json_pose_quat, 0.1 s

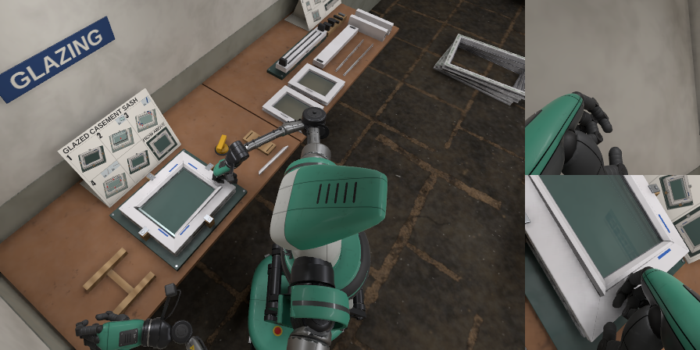R 371 -317 66, -27 2 -96, 96 -10 -27, 11, tips 17 29 106, 18 65 107, 6 44 74, -10 40 66, -21 39 59. L 603 292 393, 89 -24 -40, -46 -51 -73, 11, tips 17 -29 106, 18 -65 107, 6 -44 74, -10 -40 66, -21 -39 60. Base. Camera 226 404 1263, 0 -55 -84, -100 -8 5
{"right": {"position": [0.371, -0.317, 0.066], "rotation": [0.099, -0.736, -0.663, 0.094], "gripper": 0.011, "thumb": [0.017, 0.029, 0.106], "index": [0.018, 0.065, 0.107], "middle": [0.006, 0.044, 0.074], "ring": [-0.010, 0.040, 0.066], "little": [-0.021, 0.039, 0.059]}, "left": {"position": [0.603, 0.292, 0.393], "rotation": [0.177, -0.694, 0.465, -0.521], "gripper": 0.011, "thumb": [0.017, -0.029, 0.106], "index": [0.018, -0.065, 0.107], "middle": [0.006, -0.044, 0.074], "ring": [-0.010, -0.040, 0.066], "little": [-0.021, -0.039, 0.060]}, "base": [0.000, 0.000, 0.000]}

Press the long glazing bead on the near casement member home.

{"right": {"position": [0.370, -0.318, 0.065], "thumb": [0.017, 0.028, 0.106], "ring": [-0.010, 0.041, 0.065], "little": [-0.021, 0.039, 0.060]}, "left": {"thumb": [0.018, -0.028, 0.107], "little": [-0.022, -0.039, 0.060]}}
